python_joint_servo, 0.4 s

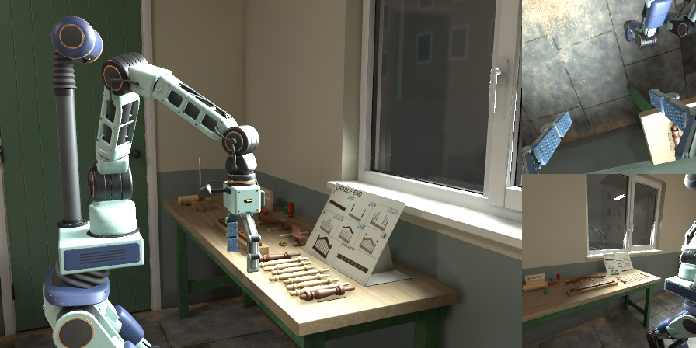R joints 87 29 35 98 -18 59 -44, 275 -431 227, 1 1 -100, 3 100 1, 138. Torso joints 326. Base. Camera -91 -1441 592, 38 92 -15, 93 -38 0
arm.servo_j([1.514, 0.511, 0.604, 1.707, -0.321, 1.027, -0.769])
arm.gripper.move(0.138)
torso.move(0.326)
base.move(0.000, 0.000, 0.000)

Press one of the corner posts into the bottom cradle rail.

arm.servo_j([1.404, 0.552, 0.508, 1.665, -0.252, 1.040, -0.558])
